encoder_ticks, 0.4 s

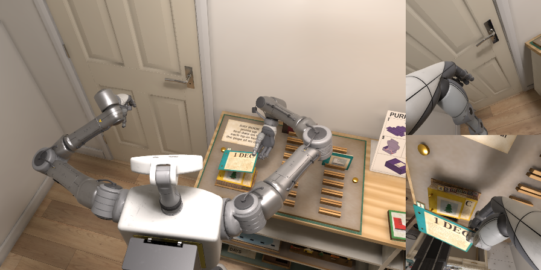R joints 78 57 -84 84 134 -103 73, 509 -240 171, -91 41 -9, 0 -23 -97, 0, tips 17 43 134, 25 57 135, 7 57 135, -11 55 129. L joints 39 68 -19 131 60 -94 55, 585 336 290, 0 0 -100, -100 0 0, 104, tips 9 10 133, 25 -112 135, 7 -113 135, -11 -113 131. Torso joints 715. Base. Camera -467 -243 1523, 61 14 -78, 15 -99 -6
2932,2694,1096,3008,3567,875,2873,0,17,43,134,25,57,135,7,57,135,-11,55,129,2497,2827,1837,3534,2732,977,2672,104,9,10,133,25,-112,135,7,-113,135,-11,-113,131,715,0,0,2048

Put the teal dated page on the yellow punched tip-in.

2902,2665,1091,2976,3556,877,2858,0,18,63,126,23,46,130,6,51,132,-11,56,129,2497,2828,1838,3535,2732,978,2672,104,9,10,133,25,-112,135,7,-113,135,-11,-113,131,715,0,0,2048
